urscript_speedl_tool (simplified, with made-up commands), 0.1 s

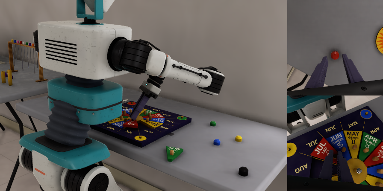R -27 515 1373, -49 85 -20, -28 7 96, 12. L -314 522 1913, 0 100 0, 4 0 -100, 42. Base. Camera 573, 1 29 96, 100 -4 0

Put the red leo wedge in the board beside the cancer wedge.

right: speedl(in_tool([-0.004, 0.006, 0.008, 0.00, 0.00, 0.00]), a=5)
right: rq_move(254)
left: speedl(in_tool([0.000, 0.000, 0.000, 0.00, 0.00, 0.00]), a=5)
left: rq_move(171)
set_base([0.000, 0.000, 0.00])
